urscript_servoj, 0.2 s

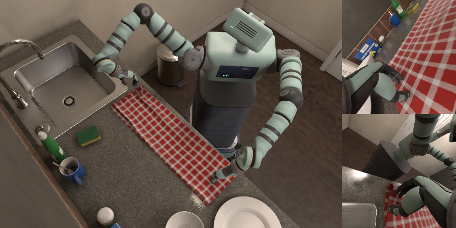R joints 59 143 -81 101 -63 114 7, 203 -533 66, 0 1 -100, -15 99 1, 29, tips 13 18 104, 18 59 105, 4 60 105. L joints 126 18 -126 49 -22 45 127, 646 -96 13, 0 -1 -100, -43 90 -1, 29, tips 13 -18 104, 18 -60 105, 4 -60 105. Torso joints 157. Camera 1025 -306 1159, -51 -1 -86, -5 100 2
servoj([1.0365, 2.4961, -1.4144, 1.7590, -1.0913, 1.9978, 0.1141]) # right
rq_move(164) # right
set_thumb([0.013, 0.018, 0.104]) # right
set_index([0.018, 0.059, 0.105]) # right
set_middle([0.004, 0.060, 0.105]) # right
servoj([2.2035, 0.3080, -2.1930, 0.8549, -0.3892, 0.7824, 2.2179]) # left
rq_move(164) # left
set_thumb([0.013, -0.018, 0.104]) # left
set_index([0.018, -0.060, 0.105]) # left
set_middle([0.004, -0.060, 0.105]) # left
set_torso([0.157])

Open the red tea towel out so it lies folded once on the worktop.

servoj([1.0491, 2.5121, -1.4492, 1.7584, -1.0290, 1.9440, 0.1992]) # right
rq_move(163) # right
servoj([2.1990, 0.3065, -2.1926, 0.8521, -0.3896, 0.7825, 2.2152]) # left
rq_move(160) # left
set_thumb([0.012, -0.017, 0.105]) # left
set_index([0.018, -0.059, 0.105]) # left
